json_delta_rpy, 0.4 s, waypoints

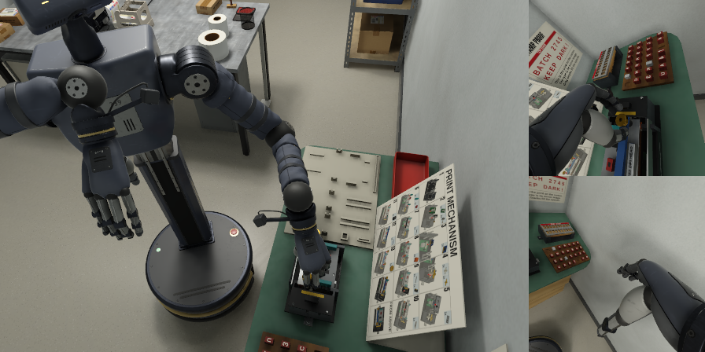R 435 72 476, 0 0 -100, 100 0 0, 96, tips 15 -12 123, 21 106 124, 4 106 125, -13 107 122, -28 104 102. L 506 390 125, 5 0 -100, -100 -5 -5, 33, tips 15 -23 125, 24 -71 126, 6 -71 126, -10 -40 66, -21 -39 60. Base. Camera 861 270 1020, -61 7 -79, 22 97 -8

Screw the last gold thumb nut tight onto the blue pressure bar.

{"right": {"position": {"x": -0.4, "y": 0.8, "z": 0.0}, "thumb": {"thumb_x": 0.0, "thumb_y": 0.1, "thumb_z": 0.0}}, "left": {"position": {"x": -0.4, "y": 0.6, "z": -4.7}, "rotation": {"roll": 0.1, "pitch": 0.1, "yaw": -0.3}, "thumb": {"thumb_x": 0.0, "thumb_y": 0.1, "thumb_z": 0.0}, "index": {"index_x": 0.1, "index_y": -0.3, "index_z": 0.1}, "middle": {"middle_x": 0.0, "middle_y": -0.1, "middle_z": 0.0}, "ring": {"ring_x": -0.1, "ring_y": 0.0, "ring_z": 0.1}, "little": {"little_x": 0.3, "little_y": 0.0, "little_z": 0.0}}}
